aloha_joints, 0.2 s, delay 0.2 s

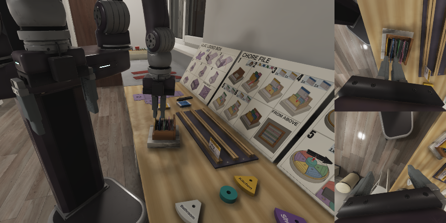R joints -11 15 10 135 0 21 11, 322 -137 979, 0 0 -100, 0 100 0, 94. L joints -10 6 59 102 6 14 -51, 319 136 874, -3 -2 -100, 83 56 -3, 13. Torso joints 737. Base. Camera 665 -261 1140, -55 71 -44, 79 62 0
[-0.181, 0.103, 1.031, 1.783, 0.097, 0.250, -0.889, 0.14, -0.195, 0.260, 0.170, 2.350, 0.000, 0.362, 0.195, 1.00, 0.737, 0.000, 0.000, 0.000]

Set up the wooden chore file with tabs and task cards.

[-0.108, 0.289, 0.893, 1.553, 0.031, 0.424, -0.768, 0.14, -0.195, 0.260, 0.170, 2.350, 0.000, 0.362, 0.196, 1.00, 0.737, 0.000, 0.000, 0.000]
